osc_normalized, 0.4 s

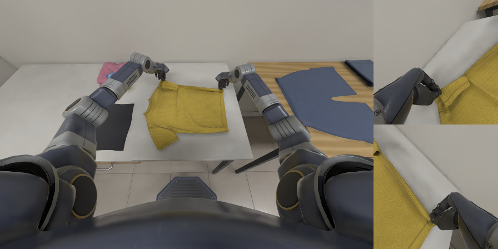R 693 -215 847, 4 1 -100, 98 21 4, 0, tips 15 42 124, 22 48 125, 6 50 126, -13 47 122, -27 49 109. L 731 145 880, 9 -3 -100, -95 30 -10, 0, tips 12 -47 122, 21 -46 124, 4 -54 127, -13 -47 121, -28 -49 110. Base. Head 0 60. Camera 103 0 1413, 50 0 -87, 0 -100 0

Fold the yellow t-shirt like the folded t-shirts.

[-0.101, 0.002, 0.025, -0.009, 0.050, 0.005, 0.99, 0.000, 0.000, 0.000, 0.000, 0.000, 0.000, 0.000, 0.000, 0.000, 0.000, 0.000, 0.000, 0.000, 0.000, 0.000, -0.263, -0.004, 0.104, 0.048, 0.137, -0.004, 1.00, 0.000, 0.000, 0.000, 0.000, 0.000, 0.000, 0.000, 0.000, 0.000, 0.000, 0.000, 0.000, 0.000, 0.000, 0.000, 0.000, 0.000, 0.000, 0.000, 0.000]
